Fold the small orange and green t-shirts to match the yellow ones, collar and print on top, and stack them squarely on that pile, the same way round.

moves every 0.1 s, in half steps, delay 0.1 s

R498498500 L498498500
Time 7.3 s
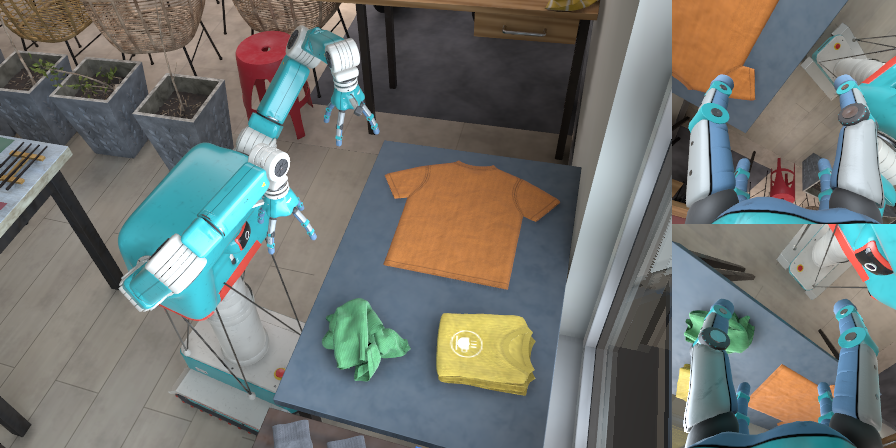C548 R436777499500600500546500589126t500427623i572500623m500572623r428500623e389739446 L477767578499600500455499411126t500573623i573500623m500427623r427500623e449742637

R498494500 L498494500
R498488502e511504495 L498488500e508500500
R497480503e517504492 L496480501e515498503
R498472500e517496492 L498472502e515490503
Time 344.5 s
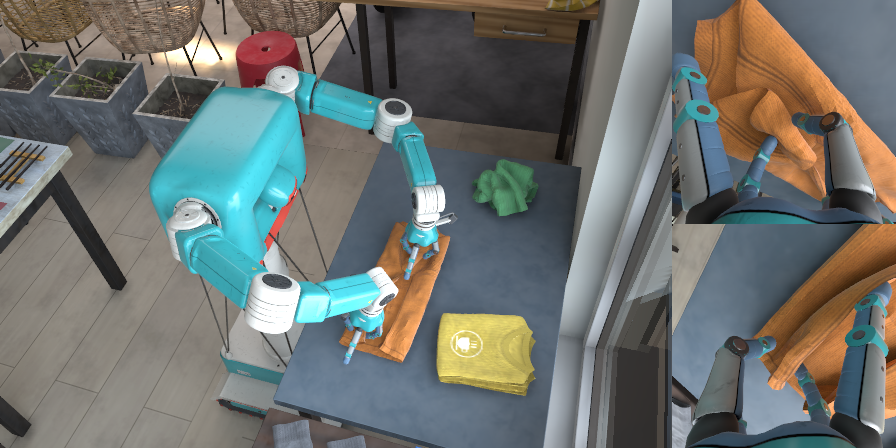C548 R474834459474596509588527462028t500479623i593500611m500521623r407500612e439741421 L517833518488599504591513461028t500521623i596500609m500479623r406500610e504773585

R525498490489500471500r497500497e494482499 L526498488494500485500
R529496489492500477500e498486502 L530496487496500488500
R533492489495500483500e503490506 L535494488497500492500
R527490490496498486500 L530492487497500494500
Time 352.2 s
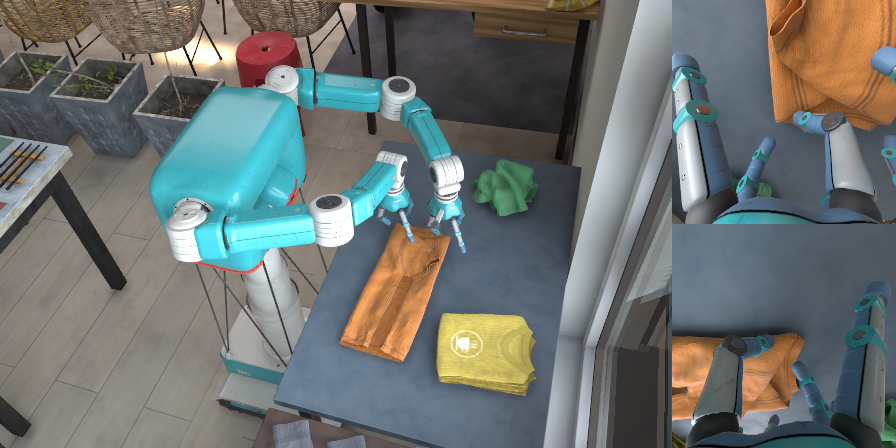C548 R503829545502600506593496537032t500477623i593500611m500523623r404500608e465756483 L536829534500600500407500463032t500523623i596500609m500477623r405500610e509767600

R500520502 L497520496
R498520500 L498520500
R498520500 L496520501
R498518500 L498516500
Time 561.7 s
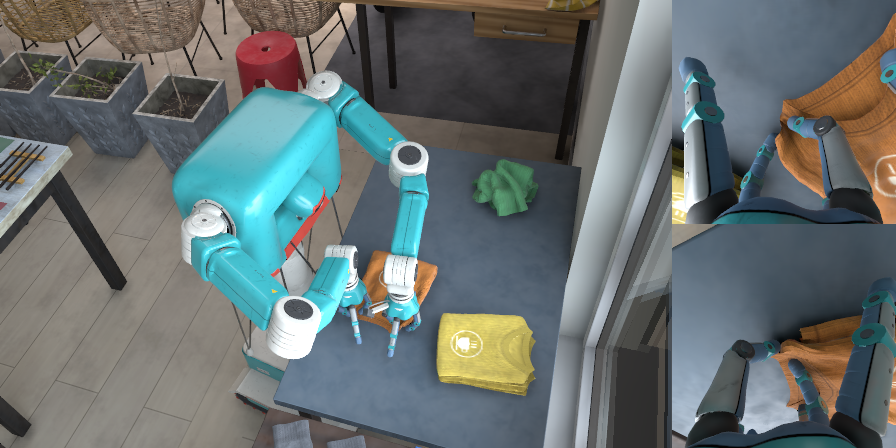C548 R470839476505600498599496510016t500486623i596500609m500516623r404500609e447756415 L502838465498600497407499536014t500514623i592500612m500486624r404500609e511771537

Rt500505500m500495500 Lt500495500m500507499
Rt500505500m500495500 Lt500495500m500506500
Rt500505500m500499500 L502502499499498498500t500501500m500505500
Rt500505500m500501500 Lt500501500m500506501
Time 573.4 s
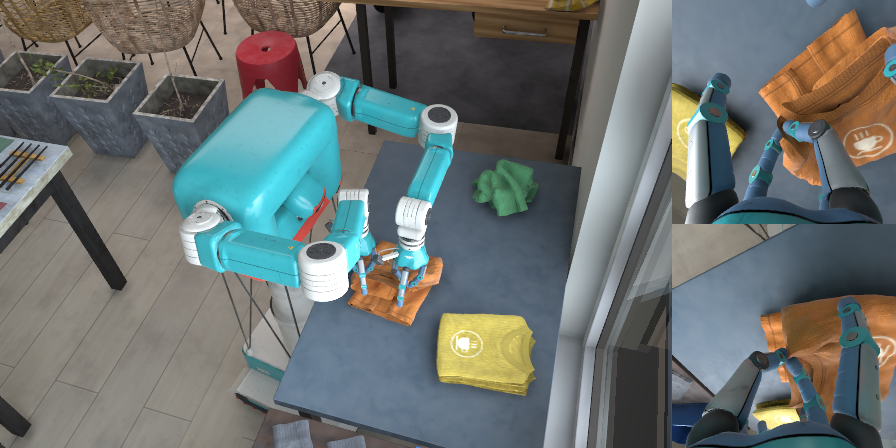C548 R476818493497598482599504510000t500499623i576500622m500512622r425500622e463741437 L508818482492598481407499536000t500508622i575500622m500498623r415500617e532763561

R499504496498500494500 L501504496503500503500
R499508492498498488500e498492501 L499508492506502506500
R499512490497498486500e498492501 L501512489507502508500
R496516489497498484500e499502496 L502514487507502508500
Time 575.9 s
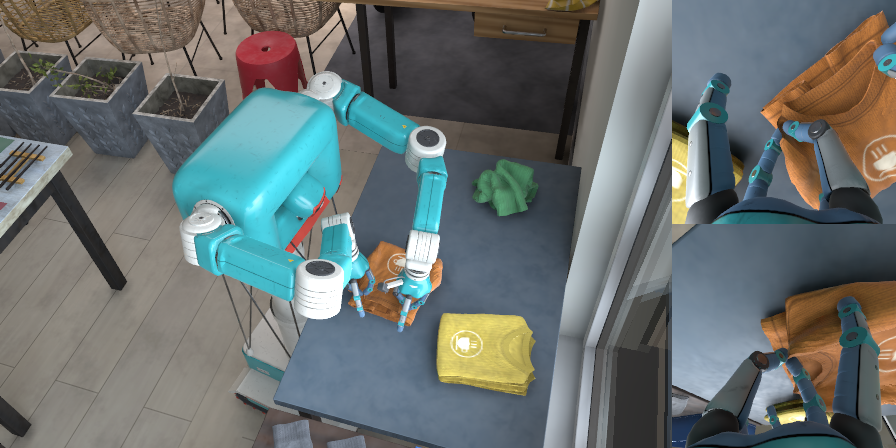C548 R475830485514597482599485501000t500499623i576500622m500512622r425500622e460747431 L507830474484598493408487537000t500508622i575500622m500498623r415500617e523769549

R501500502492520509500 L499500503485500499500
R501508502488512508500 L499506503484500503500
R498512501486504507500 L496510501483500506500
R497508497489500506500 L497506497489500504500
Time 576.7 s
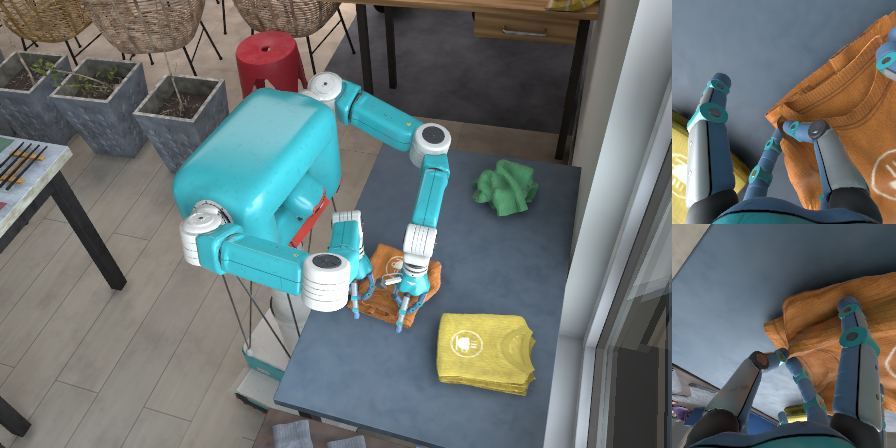C548 R474831483503595470599493491000t500499623i576500622m500512622r425500622e463748436 L506832472482596477408492538000t500508622i575500622m500498623r413500616e527772555

R483494470494500502500e490492484 L483494470495500504500
R483494468494500502500 L481494469494500502500
R481496469494500502500 L481494469492500503500
R481494469492500503500 L481494469492500503500
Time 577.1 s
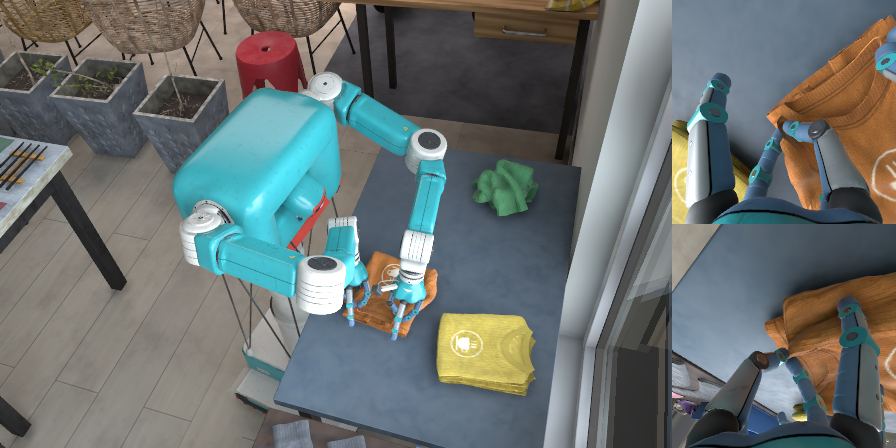C548 R470831477502594467599494491000t500499623i576500622m500512622r425500622e461746432 L502831465480595474408491538000t500508622i575500622m500498623r413500616e523773551

R483492468491500503500 L481494469491500503500
R483492468491500503500 L481492469491500503500
R481494470491500505500 L481492470491500503500
R481492469491500505500 L481492469489500504500
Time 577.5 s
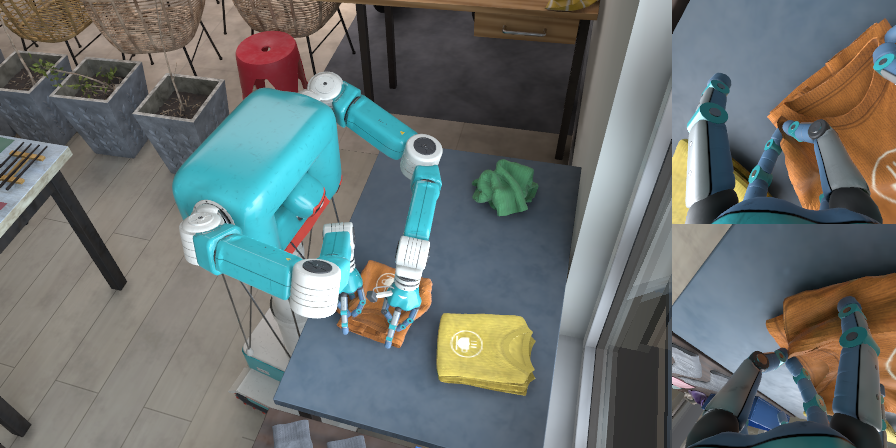C548 R467830470500592461600496491000t500499623i576500622m500512622r425500622e459744429 L499830458478593469408491538000t500508622i575500622m500498623r413500616e520774546

R483492468491500503500 L481494469489500506500
R483494468491500503500 L483494468489500506500
R483494468491500503500 L481492469489500504500
R483492468489500504500 L481492469489500504500
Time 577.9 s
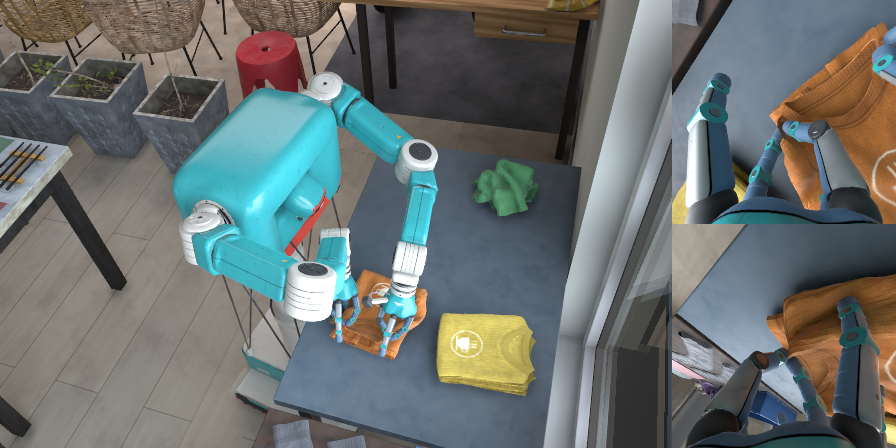C548 R463829462497589455600499491000t500499623i576500622m500512622r425500622e457743426 L495829451475589463408491539000t500508622i575500622m500498623r413500616e517775543

R483492468489500506500 L481492469489500504500
R483492468491500505500 L483494468489498506500
R481492470491500503500 L483494468489500506500
R485494474491500503500e497488497 L484494472491500503500t500472477
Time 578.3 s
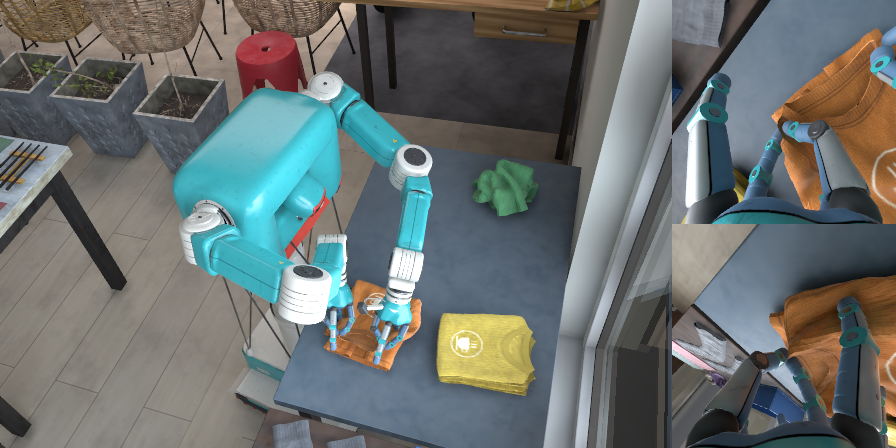C548 R459827455494586449600502492000t500499623i576500622m500512622r425500622e454741424 L491827444472586457409491539000t500507621i575500622m500499623r413500616e513775539

R488494479492500503500e497490497 L486494477492500503500t500473477
R490496484494500502500 L490496484492500503500
R492498488 L492498490
L496498495
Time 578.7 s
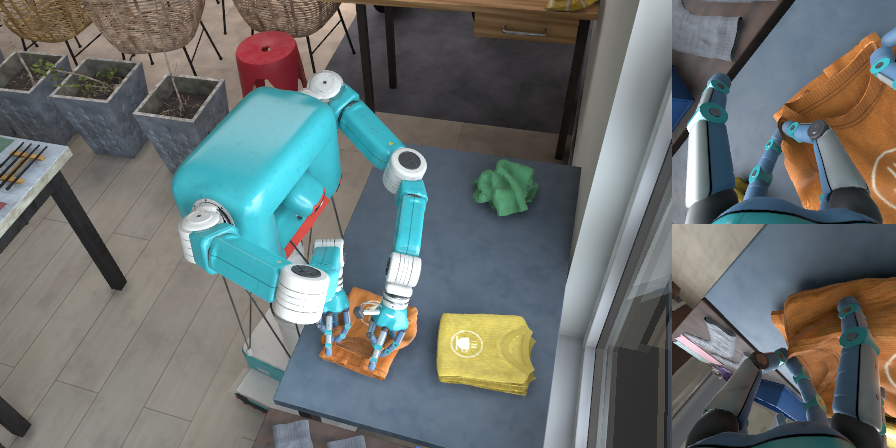C548 R457827451493583445600503491000t500499623i576500622m500512622r425500622e453739423 L489826440471583453409491540000t500507621i575500622m500499623r413500616e509775537

hold
R498498501
hold
Le508512504
R499492503501500502500 L499494503
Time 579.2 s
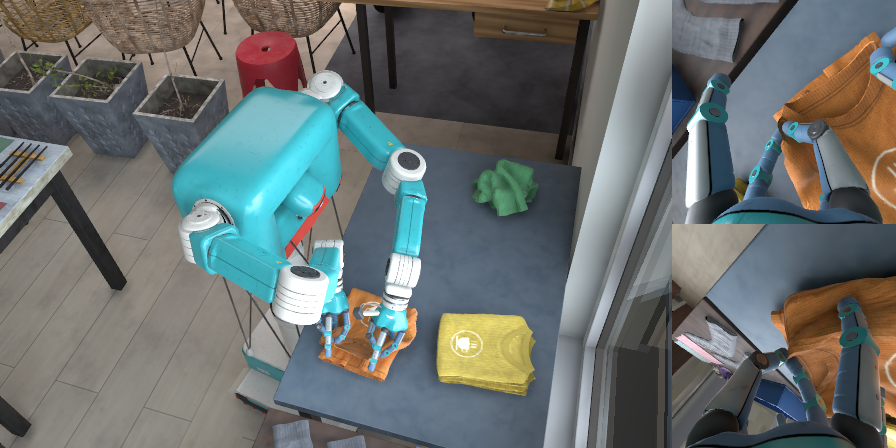C548 R457826450493583445600503492000t500499623i576500622m500512622r425500622e453739422 L489826439471583453409491540000t500507621i575500622m500499623r413500616e508775536

R502484506502500506500 L502488506497498499500
R503476508503498508500 L503478508497496497500
R502474512505496509500 L503474514499496496500
R505468515506496511500 L505468515498498494500
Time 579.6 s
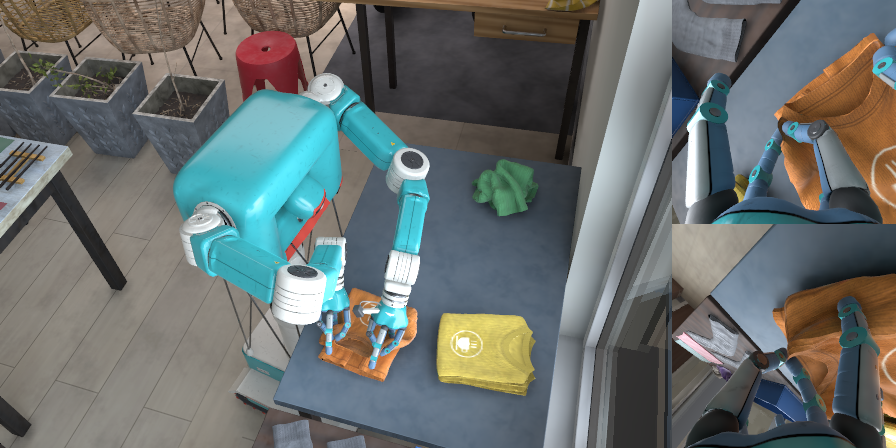C548 R457824451490583446599507492000t500499623i576500622m500512622r425500622e452738422 L489824440472583451408492539000t500507621i575500622m500499623r414500617e511775538

R508462518508496512500 L508464518498496494500
R510460522508496510500 L508460525500496494500
R509458527506498506500 L510460528504498494500
R512458528507500502500 L512460530505500496500
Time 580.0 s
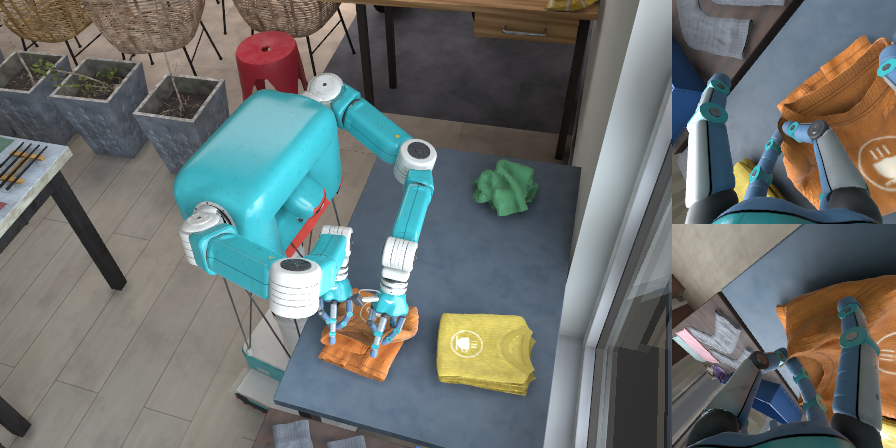C548 R459817455485585450599515496000t500499623i576500622m500512622r425500622e451733423 L491817444477584450407496536000t500507621i575500622m500499623r415500617e516771541

R513458532508500499500 L513460532506500498500
R514460533506500498500 L514462533508500497500
R512462536506500498500 L512464536507500496500
R512464536506500498500 L515466537505500496500
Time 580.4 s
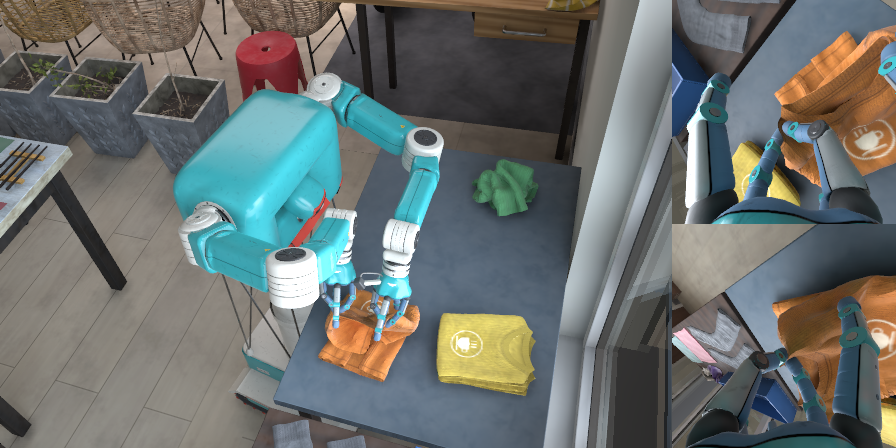C548 R462809462485588454599515497000t500499623i576500622m500512622r425500622e451728425 L494809451479586454407497536000t500507621i575500622m500499623r415500617e521766545

R515466537507500496500 L515468537506500498500
R515468539507500496500 L515472537508500497500
R515472539508500497500 L515474539508500497500
R515472539509500497500e506482519 L518476540508500497500
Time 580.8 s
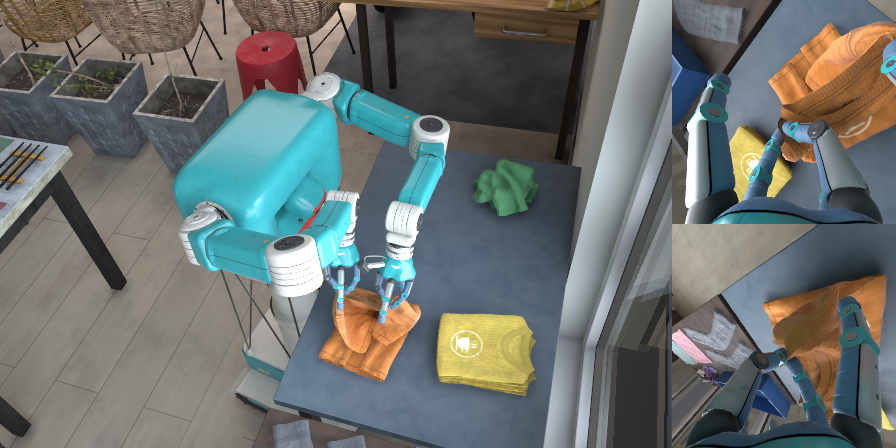C548 R465802470487590459599513498000t500499623i576500622m500512622r425500622e452724429 L497803459481589458407498536000t500507621i575500622m500499623r415500617e526761550

R516472541509500495500 L518478540509500495500
R517474543509500495500 L517478543509500495500
R517478543511500496500 L517480545508500497500
R517480545511500496500 L519484544508500497500
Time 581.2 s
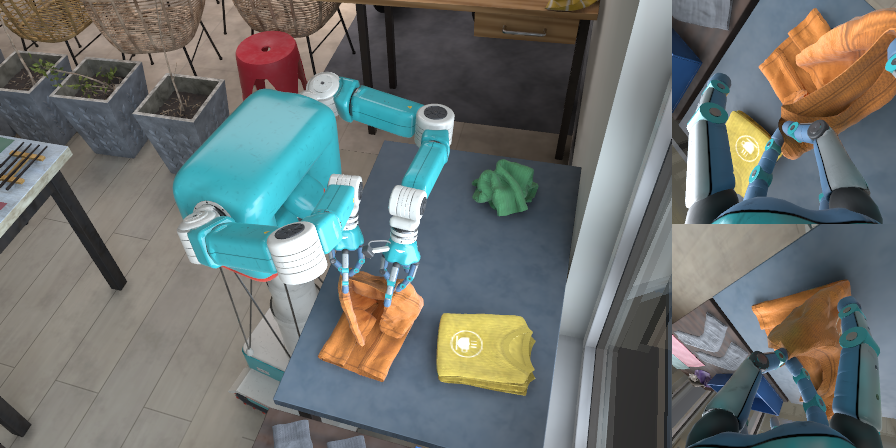C548 R469796478490593465599510499000t500499623i576500622m500512622r425500622e454721433 L501799467484592463407498536000t500507621i575500622m500499623r415500617e530757556

R517484545509500495500 L519488544508500497500
R517486545509500495500 L517492545509500495500
R517488545511500494500 L517494545509500495500
R517492543511500494500 L516496541508500497500
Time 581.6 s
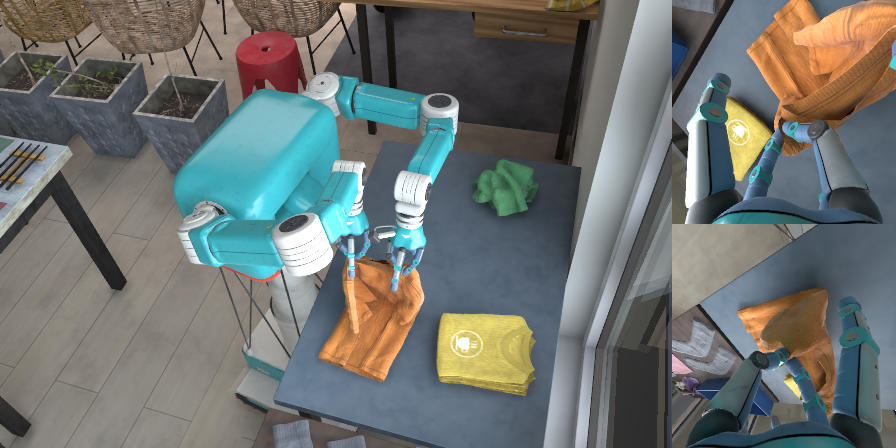C548 R473793488493596472600507499000t500499623i576500622m500512622r425500622e457720438 L506796477486594468407498536000t500507621i575500622m500499623r415500617e533754562

R515494539509500497500 L515498539506500498500
R514496533508500497500 L514498533506500498500
R512496528507500496500 L512498528506500498500
R507496521505500496500 L507498521
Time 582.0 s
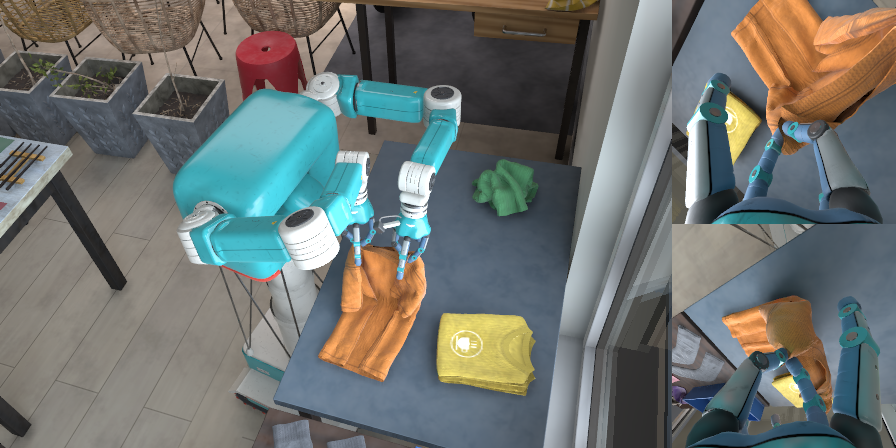C548 R477792497496598479600504500000t500499623i576500622m500512622r425500622e459721442 L509796486488595473407498536000t500507621i575500622m500499623r415500617e536753568

R505496515504500499500 L505498515503500497500
L503496508
hold
hold
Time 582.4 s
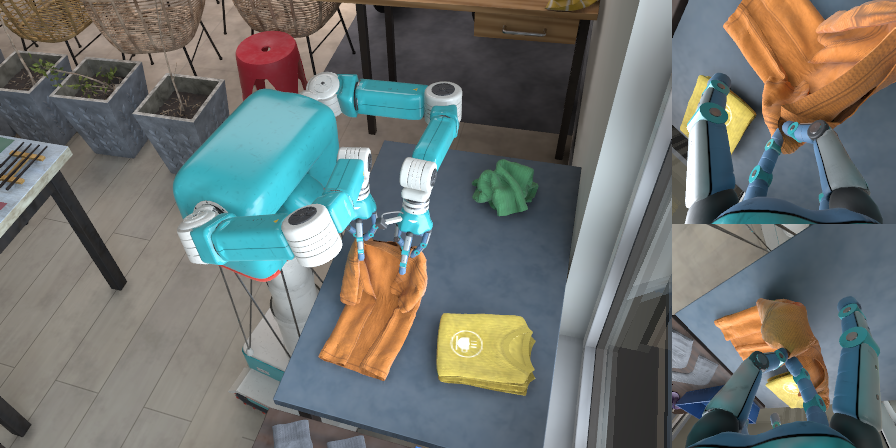C548 R479792500497598481600503500000t500499623i576500622m500512622r425500622e460722443 L511796489489596475407499536000t500507621i575500622m500499623r415500617e536752571

hold
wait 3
R504498505502500499500 L502500506
R510498511 L508502510502500499500
R518498517503500497500 L516506516504500499500
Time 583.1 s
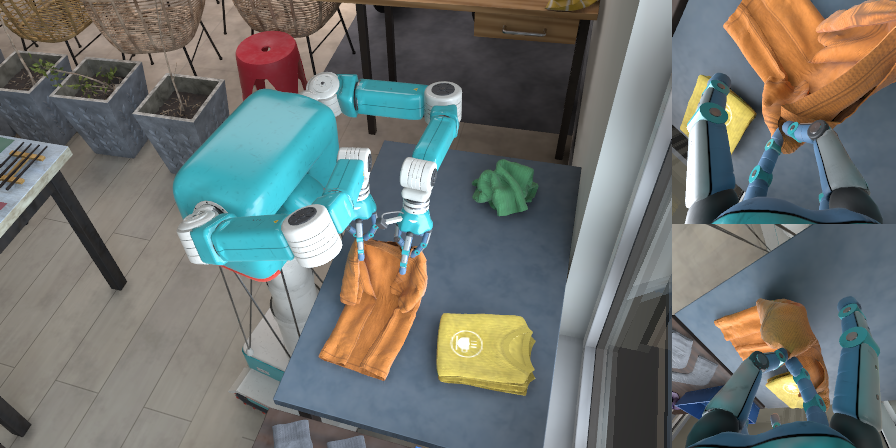C548 R479792500497598482600503500000t500499623i576500622m500512622r425500622e460722443 L511797489489596475407499536000t500507621i575500622m500499623r415500617e537752571

R524498519505500496500 L522510520506500498500
R525498523508500497500 L523512524506500498500
R523498524508500497500 L521514525506500498500
R521498525507500496500 L520516527505500496500
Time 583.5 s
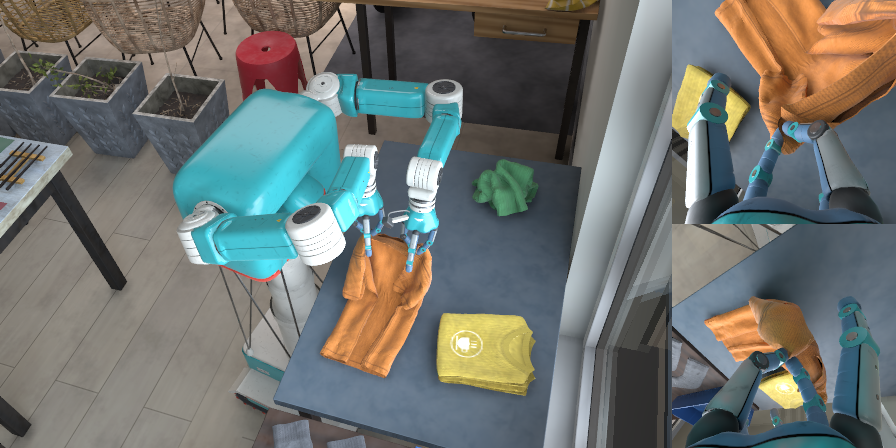C548 R484792504499599485600501500000t500499623i576500622m500512622r425500622e462723446 L515799493490597478407498536000t500507621i575500622m500499623r415500617e537753574

R517500526505500496500 L515518526505500496500
R513504527505500496500 L513518525506500498500
R513510527507500496500 L513520525506500498500
R513516525508500497500e508510512 L513524525506500498500
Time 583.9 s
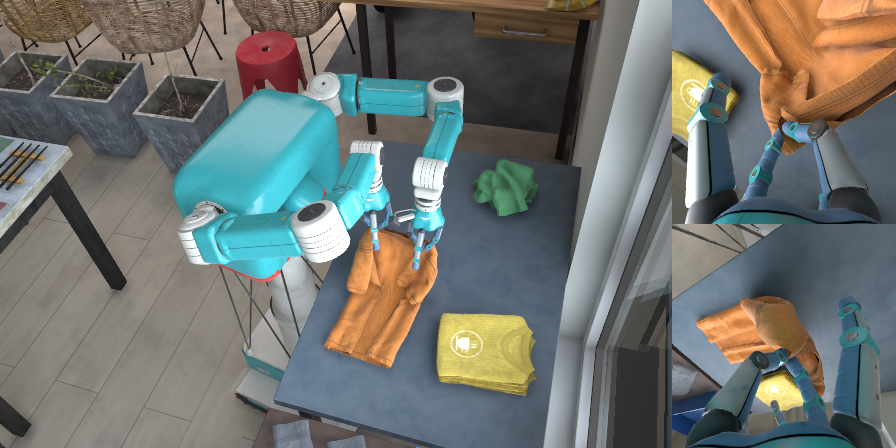C548 R489793509501599490600498500000t500499623i576500622m500512622r425500622e464725449 L519803499492598482407499536000t500507621i575500622m500499623r415500617e539754578

R512522523508500497500 L510524524505500496500
R510524524507500496500 L510524522503500497500
R507526521505500496500 L507524521504500499500
R505520515506500498500 L504520518504500499500
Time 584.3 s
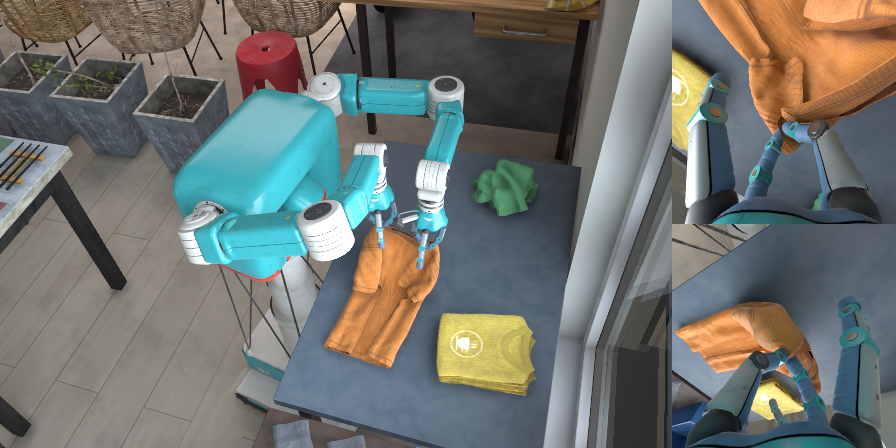C548 R492798515504600495600496500000t500499623i576500622m500512622r425500622e466728451 L522809504494599486407499536000t500507621i575500622m500499623r415500617e539757582

R502514512 L504512511
R500506506 L502504506
hold
hold
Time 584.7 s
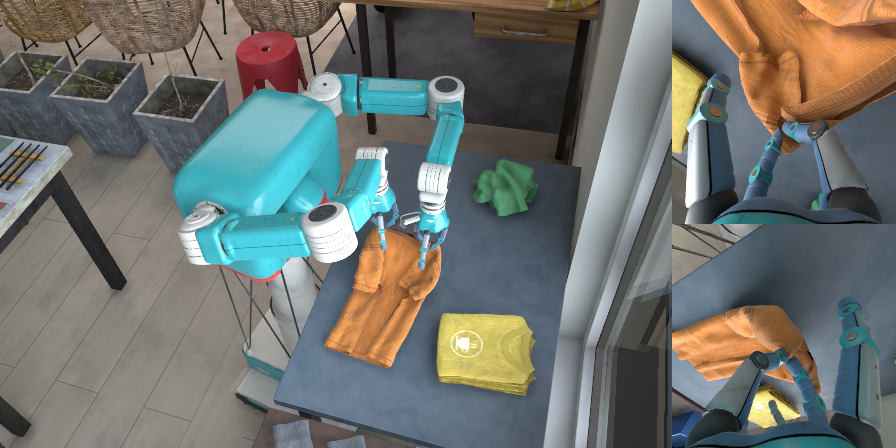C548 R493802517505600497600495500000t500499623i576500622m500512622r425500622e467731453 L523813506494599487407499536000t500507621i575500622m500499623r415500617e539758584

hold
hold
hold
R498496501
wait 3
R499500504 L499500504
R501504508 L500504506502500499500
R499510511502500499500 L501510510
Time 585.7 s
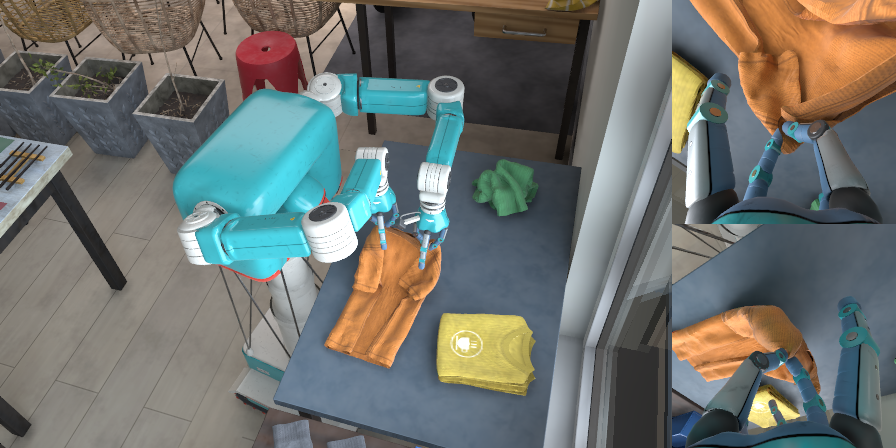C548 R493802517505600498600495500000t500499623i576500622m500512622r425500622e467731453 L523813507494599488407499536000t500507621i575500622m500499623r415500617e540758584

R500514513 L502512512504500499500
R501518516 L503516516503500497500
R505522520501500497500 L505518520503500497500
R505524520 L505520520504498499500
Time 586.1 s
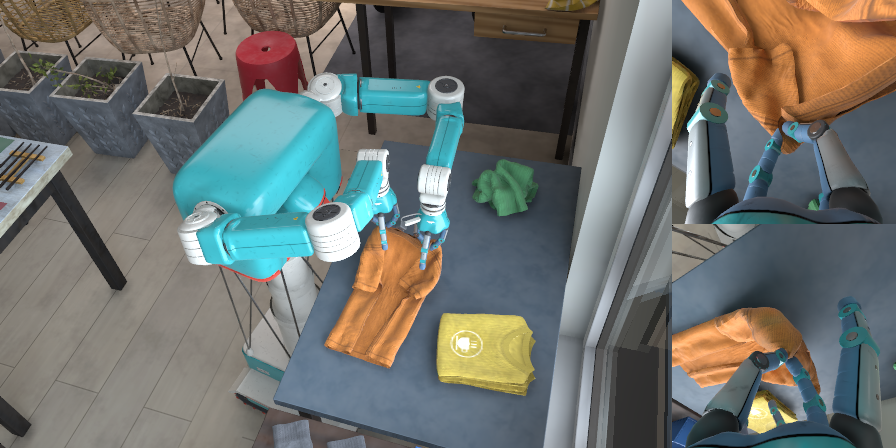C548 R493806520505600498600495500000t500499623i576500622m500512622r425500622e469733455 L524816510495599490407499536000t500507621i575500622m500499623r415500617e540759585

R502526518502500499500 L504520518506498498500
R502526518504500499500 L504520518505500496500
R502526518 L504518518505500496500
R502526518 L503518516
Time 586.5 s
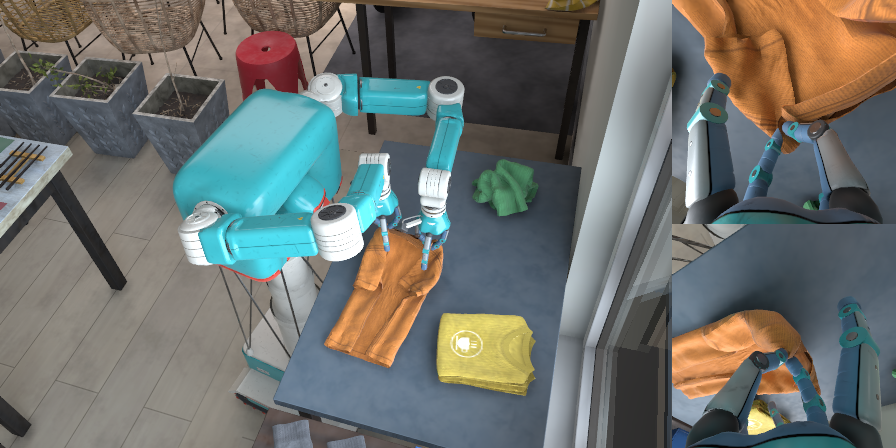C548 R495812524506600500600494500000t500499623i576500622m500512622r425500622e470737458 L525821514497600493406500535000t500507621i575500622m500499623r415500617e540761587

R501526516502500499500 L501516516504500499500
R499526517504500499500 L501516516
R497526516 L501516516
R497526516501500497500 L501516515502500499500
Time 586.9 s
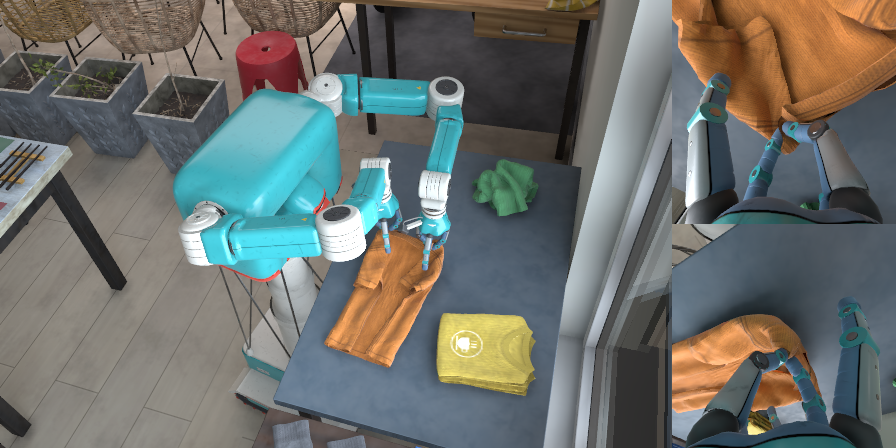C548 R495818528507600502600493500000t500499623i576500622m500512622r425500622e472742461 L526826517498600496406499535000t500507621i575500622m500499623r415500617e540763589

R497528516e504512518 L503514514
R499528515504500499500 L500514513501500497500
R498528513 L500514513503500497500
R498528511504500499500 L499514511
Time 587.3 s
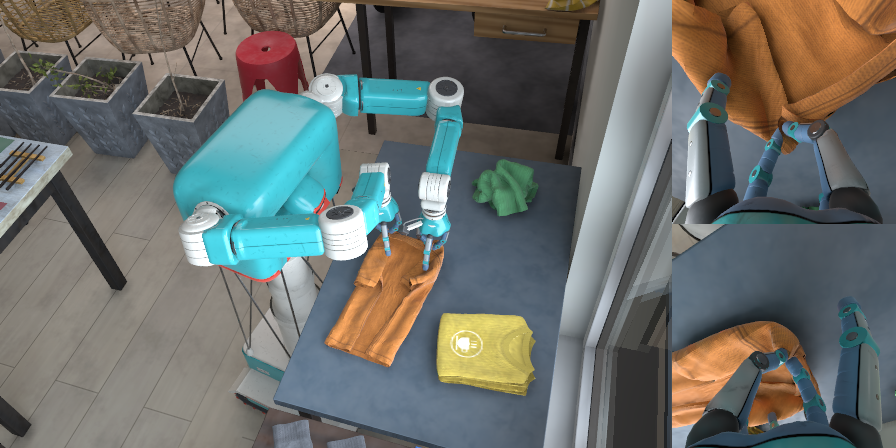C548 R495825531507600504600493500000t500499623i576500622m500512622r425500622e473745464 L526829520499600497407500536000t500507621i575500622m500499623r415500617e540765591

R499528509 L499512509
R499524509 L499510509
R498520507502500499500 L500506506
R499514504 L499504504
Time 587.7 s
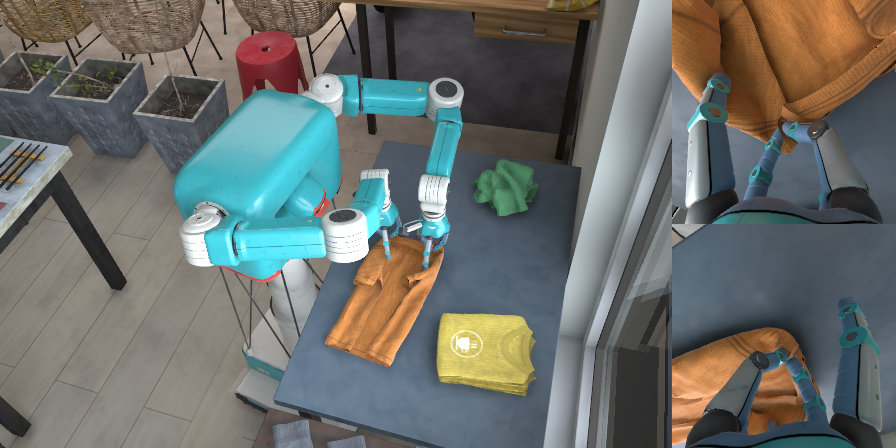C548 R495831533508600505600492499000t500499623i576500622m500512622r425500622e473750466 L527832522499600498407500536000t500507621i575500622m500499623r415500617e540766592

R499510503 L499502503
hold
hold
R498498501
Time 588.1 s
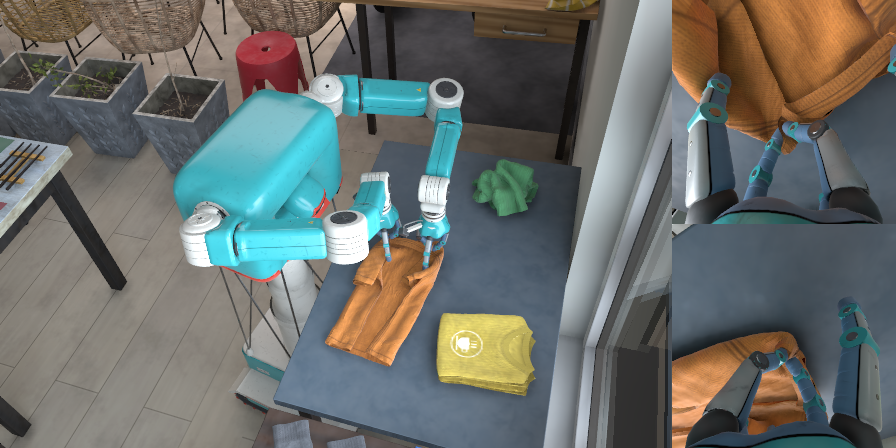C548 R495833533508600506600492499000t500499623i576500622m500512622r425500622e473752467 L527833522499600498407500536000t500507621i575500622m500499623r415500617e540766593

hold
Rt500528473 Lt500473478m500538457
Rt500519482i505500497m500469475r494500497 Lt500481485i506500497m500529471r498500498
Rt500499495i514500492m500489493r488500494 Lt500498497i513500493m500504492r493500494
Rt500484500i515500491m500506500r482500489 Lt500511501i515500491m500484499r492500494
Rt500482501i513500491m500510502 Lt500514502i513500491m500481500r490500493
Rt500482502i508500494m500514504r490500492 Lt500514503i510500492m500481501
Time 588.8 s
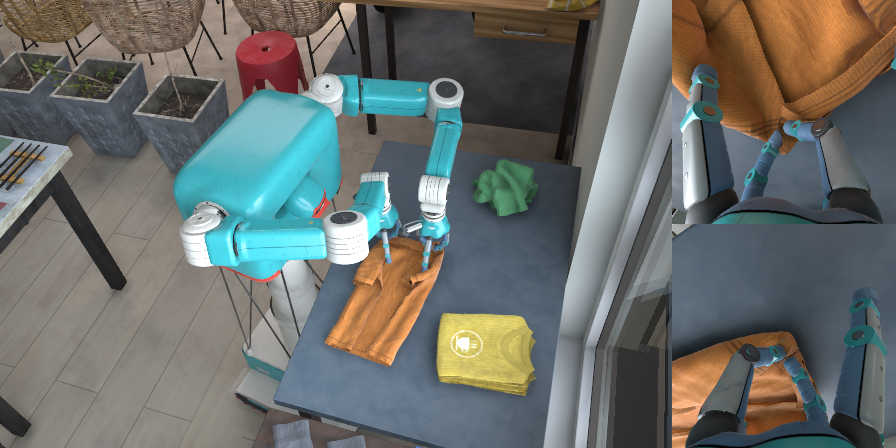C548 R495833533508600506600492499007t500490621i588500615m500510620r411500615e473752467 L527833522499600498407500536006t500512621i587500616m500492621r408500613e540766593

Rt500493501i506500495m500508502r494500495 Lt500506502i507500494m500490502
Rt500499500m500504501 Lt500501500m500497501
Rt500502500i502500498 Lm500501501r498500498
Lt500494498i501500500m500506498r499500499
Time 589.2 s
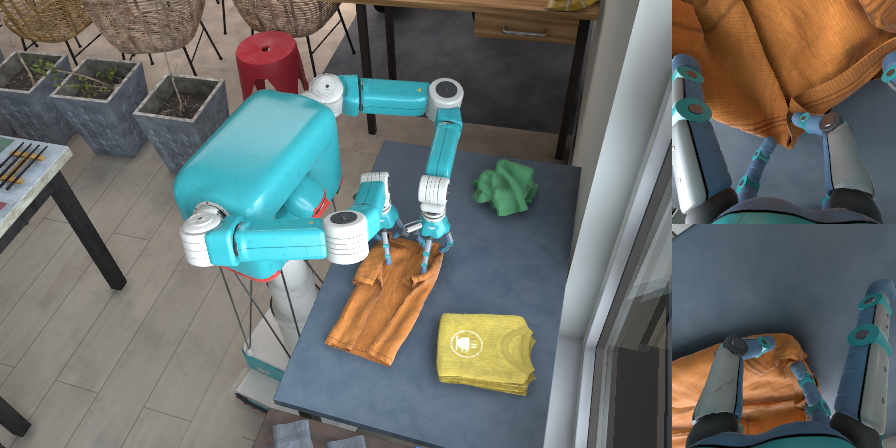C548 R495833533508600506600492499028t500479623i595500610m500521623r404500608e473752467 L527833522499600498407500535029t500521623i595500609m500479623r405500610e540766593

Ri502500498 Lt500489496i498500502m500514494r501500501
Lt500486494i495500504m500518491r504500504
L499498503t500504502i501500500m500496502r497500498
R499500504502500499500 L502500506r497500497
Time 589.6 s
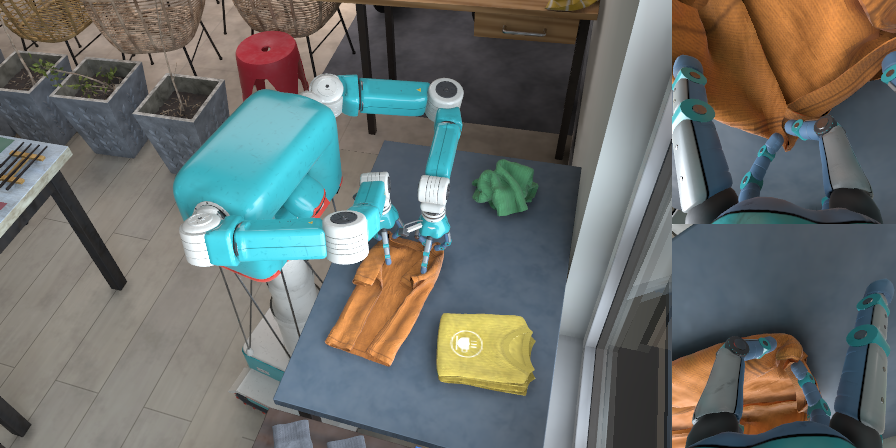C548 R495833533508600506600492499027t500480623i594500610m500521623r403500608e473752467 L527833522499600498407500536003t500509619i593500611m500493617r408500612e540766593

R503502509 L503502509
R505504515503500497500 L507504514
R506504519505500496500e500518506 L508506518498500501500
R506504519506500498500m500500501e500530500 L509506520
